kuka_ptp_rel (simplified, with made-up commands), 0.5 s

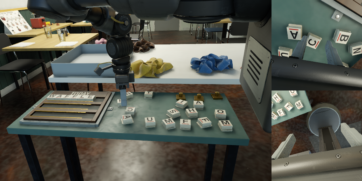R joints 122 -6 -85 118 -75 28 -141, 315 42 330, 0 0 -100, 0 -100 0, 110. L joints 93 74 -116 107 -67 -6 50, 395 515 61, 1 0 -100, 95 32 1, 44. Torso joints 692. Base. Camera -294 274 437, 87 24 -42, 25 -97 -5

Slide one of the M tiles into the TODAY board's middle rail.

R: PTP_REL {A1 -0.09, A2 -0.04, A3 -0.07, A4 0.03, A5 0.02, A6 -0.11, A7 0.03}
L: PTP_REL {A1 -2.80, A2 -12.28, A3 -1.24, A4 20.26, A5 -1.21, A6 -10.27, A7 39.63}
